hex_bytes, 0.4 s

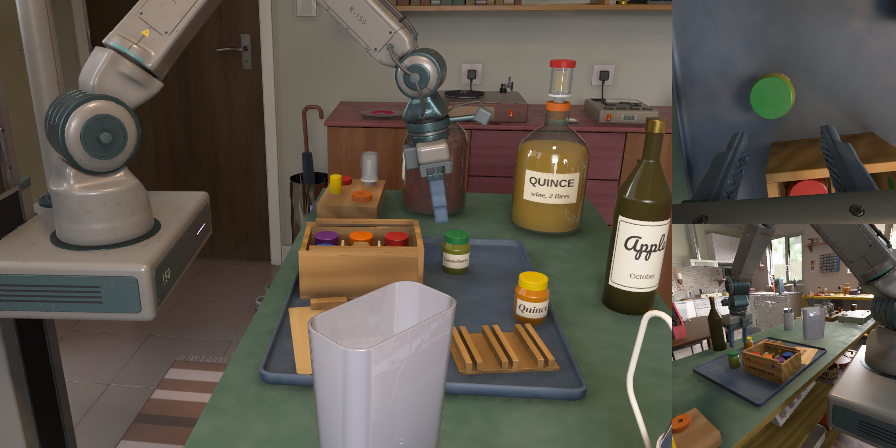R 169 345 1005, 17 99 -2, -7 -1 -100, 56. Camera 466, 0 35 94, 100 1 0

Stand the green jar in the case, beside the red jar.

8BE7989097D684B9077D3
